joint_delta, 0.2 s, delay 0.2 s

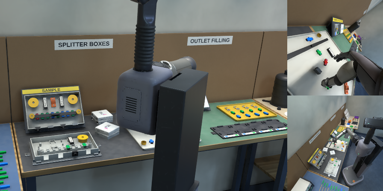R joints 100 101 55 113 56 98 -36, 266 -483 94, 0 0 -100, -58 -81 0, 70, tips 12 -1 104, 20 81 105, 5 83 105, -8 34 55. Torso joints 834. Base. Camera -486 1126 857, 40 -85 -36, -89 -44 6

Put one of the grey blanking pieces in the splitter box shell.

R477439439446528428569463t500521500i500481500m500481500r500500500 B500500500
